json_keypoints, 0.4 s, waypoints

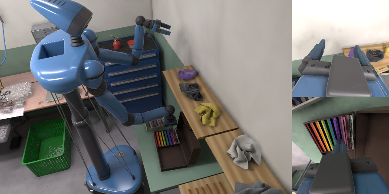R 524 -179 109, -1 0 -100, 99 -13 -1, 4. L 676 234 743, 87 -32 -37, -35 -94 0, 94. Base. Camera 167 -1257 1463, 13 74 -66, 96 -26 -9
{"right": {"points": [525.1, -179.3, 228.9, 512.6, -177.4, 108.9, 536.3, -180.6, 108.8]}, "left": {"points": [571.1, 272.8, 787.5, 655.9, 180.8, 742.8, 695.4, 287.7, 742.8]}, "base": [0.0, 0.0, 0.000]}

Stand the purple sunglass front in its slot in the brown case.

{"right": {"points": [524.7, -187.2, 203.9, 512.3, -185.3, 83.9, 537.0, -188.2, 83.9]}, "left": {"points": [570.9, 272.8, 787.4, 655.6, 180.8, 742.7, 695.1, 287.8, 742.6]}, "base": [0.2, 0.0, 0.000]}
